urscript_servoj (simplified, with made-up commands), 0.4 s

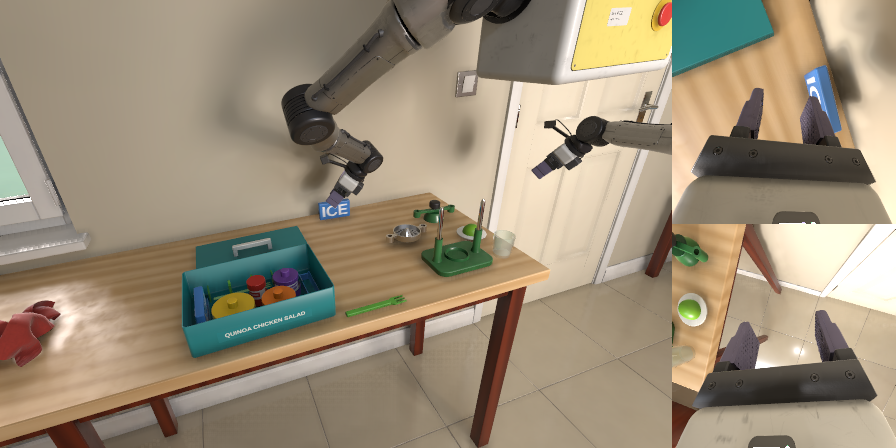R joints -43 14 17 124 43 -49 147, 237 -342 161, 61 21 -77, 32 -95 0, 70. L joints 48 35 -94 86 19 -81 -54, 494 274 108, 37 49 -79, 80 -61 0, 48. Torso joints 581. Base. Camera -473 706 568, 81 -36 -46, -43 -90 -5
right: servoj([-0.7547, 0.2438, 0.2992, 2.1706, 0.7428, -0.8571, 2.5626])
right: rq_move(65)
left: servoj([0.8303, 0.6070, -1.6485, 1.4984, 0.3378, -1.4170, -0.9375])
left: rq_move(126)
set_torso([0.581])
set_base([0.000, 0.000, 0.0000])

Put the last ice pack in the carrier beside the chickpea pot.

right: servoj([-0.7550, 0.2445, 0.2988, 2.1700, 0.7448, -0.8566, 2.5618])
left: servoj([0.8542, 0.3331, -1.5065, 1.0413, 0.4828, -1.5032, -0.8593])
